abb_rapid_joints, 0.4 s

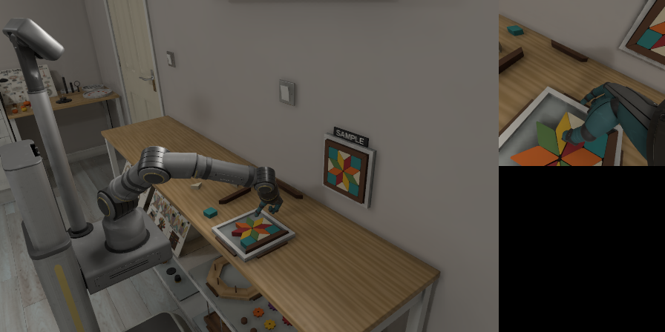R joints 73 45 45 78 0 58 -27, 473 -241 59, -22 41 -89, 97 -2 -25, 39, tips 13 4 104, 13 74 105, 6 37 62. Torso joints 439. Base. Camera -152 -1101 764, 50 75 -44, 82 -57 -5
MoveAbsJ [72.5,45.3,45.4,78.3,-0.2,58.5,-27.5], vmax, fine, tool0;
g_MoveTo 38.6;
Set_thumb [12.7,4.2,104.5];
Set_index [12.9,74.1,105.0];
Set_middle [5.7,36.7,62.2];
Set_torso [439.1];
Set_base [0.0,0.0,0.0];

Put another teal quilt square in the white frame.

MoveAbsJ [65.0,36.5,45.9,90.1,-0.5,43.9,-18.1], vmax, fine, tool0;
g_MoveTo 38.8;
Set_thumb [12.9,4.0,104.5];
Set_index [12.9,74.4,105.0];
Set_middle [5.7,36.7,62.3];
Set_base [0.0,0.2,0.0];
